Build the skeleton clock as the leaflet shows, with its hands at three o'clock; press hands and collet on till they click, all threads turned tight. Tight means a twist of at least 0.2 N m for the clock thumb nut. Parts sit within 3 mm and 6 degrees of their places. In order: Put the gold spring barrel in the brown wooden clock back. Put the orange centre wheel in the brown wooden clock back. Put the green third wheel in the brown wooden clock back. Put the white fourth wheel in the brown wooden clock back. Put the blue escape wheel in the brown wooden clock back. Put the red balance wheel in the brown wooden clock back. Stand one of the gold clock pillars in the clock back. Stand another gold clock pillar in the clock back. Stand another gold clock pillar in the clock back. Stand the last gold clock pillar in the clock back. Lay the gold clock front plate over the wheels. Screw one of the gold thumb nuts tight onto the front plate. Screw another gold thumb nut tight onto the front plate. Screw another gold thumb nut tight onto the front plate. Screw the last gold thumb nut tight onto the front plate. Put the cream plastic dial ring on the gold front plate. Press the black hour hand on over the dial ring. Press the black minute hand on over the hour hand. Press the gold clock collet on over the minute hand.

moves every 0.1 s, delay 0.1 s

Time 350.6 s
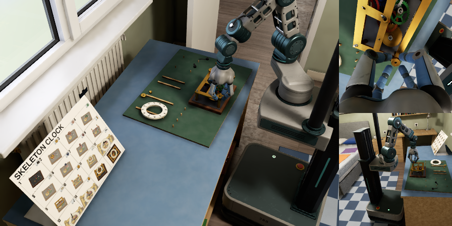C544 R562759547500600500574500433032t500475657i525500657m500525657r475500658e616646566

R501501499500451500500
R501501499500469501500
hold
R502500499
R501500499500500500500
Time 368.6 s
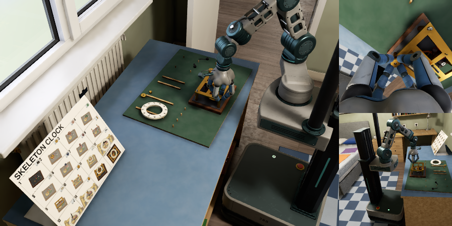C544 R561761547500600500559500581019t500481657i518500657m500519657r479500657e619651564

R502500498500513500500i482501491r521501489
hold
hold
R501496499t500510496i486501493m500484492r515501493
R501492499500495500500t500503499i495500498m500495498r505500498
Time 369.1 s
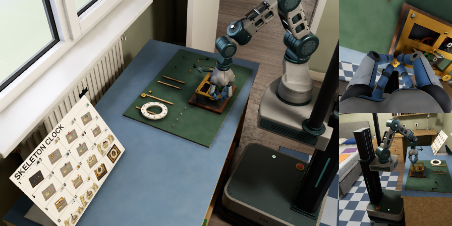C544 R562761547500600500580500560018t500481657i518500657m500518657r481500657e619651563

R501492499500476501500t500499500i501500500m500501500r499500500
R502494499500455501500t500497500i503500500m500503500r497500500
R502500499500445500500t500494500i507500500m500507500r494500500
R501501499500444500500t500495500i507500500r495500500
R501501500500444500500t500497500i505500500m500505500r496500500e488504502
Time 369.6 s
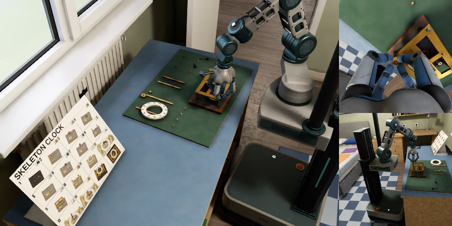C544 R562758546500600500537500593023t500478657i520500657m500521657r479500657e620649564

R501501499501443500500t500498501i503500501r498500501
R502501499501443500500
R501501499500443500500
R502501500500444500500
R501500499500447500500
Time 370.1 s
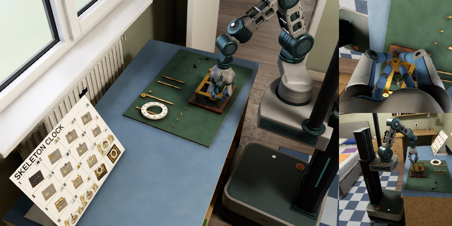C544 R562759547500600500438500579031t500475658i525500657m500525657r475500657e619648565

R501495499500466500500
R500490500
R492484502
R481481505501502500500
R466491510501503500500e468513501
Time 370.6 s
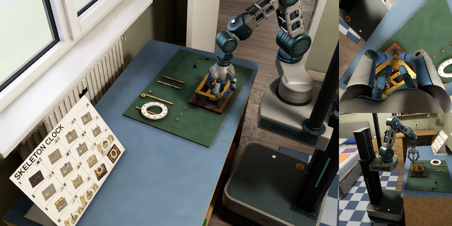C544 R560754547500600499408500539032t500475658i525500657m500525657r475500658e619647566

R456503513500504500500e455520501
R451510515500503500500
R450511515500503500500
R451511515500503501500
R451511515500503501500
